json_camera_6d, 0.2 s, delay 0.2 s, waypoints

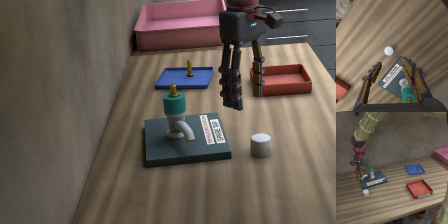R 161 -38 1132, 8 92 38, -74 31 -60, 67. Camera 559, -9 -92 -39
{"arm": {"position": [0.161, -0.038, 1.132], "rotation": [0.672, 0.230, -0.704, -0.736, 0.313, -0.600], "gripper": 0.067}}

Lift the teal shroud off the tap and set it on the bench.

{"arm": {"position": [0.088, -0.080, 1.146], "rotation": [0.420, 0.314, -0.851, -0.903, 0.232, -0.360], "gripper": 0.067}}
